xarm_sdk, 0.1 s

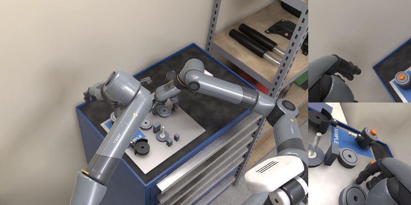R 630 -191 19, 1 -1 -100, 54 84 0, 43, tips 16 6 124, 27 87 125, 6 44 75, -13 40 67. L 601 87 266, 0 0 -100, -100 0 0, 96, tips 17 13 122, 29 -106 123, 6 -107 125, -18 -107 121. Base. Camera -6 448 1100, 48 -44 -76, -64 -76 4
right.set_servo_cartesian([630.4, -190.9, 19.4, 180.0, 0.6, 147.1])
right.set_gripper_position(383)
right.move_thumb(16.4, 5.5, 123.8)
right.move_index(27.2, 86.6, 125.1)
right.move_middle(5.6, 43.9, 75.0)
right.move_ring(-13.1, 40.1, 66.8)
left.set_servo_cartesian([601.2, 87.2, 265.9, 179.9, 0.0, -90.0])
left.set_gripper_position(850)
left.move_thumb(16.9, 12.7, 122.0)
left.move_index(29.1, -106.0, 123.5)
left.move_middle(5.6, -106.9, 124.6)
left.move_ring(-18.0, -107.0, 121.0)
base.move(0.0, 0.0, 0.0)

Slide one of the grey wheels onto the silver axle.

right.set_servo_cartesian([630.8, -191.0, 17.0, 179.9, 0.6, 147.1])
right.set_gripper_position(384)
right.move_thumb(16.5, 5.3, 123.8)
right.move_index(26.8, 86.9, 125.1)
right.move_middle(5.6, 43.9, 75.2)
right.move_ring(-13.1, 40.2, 67.5)
left.set_servo_cartesian([600.9, 87.1, 266.1, 180.0, 0.0, -90.0])
base.move(0.2, 0.0, 0.0)
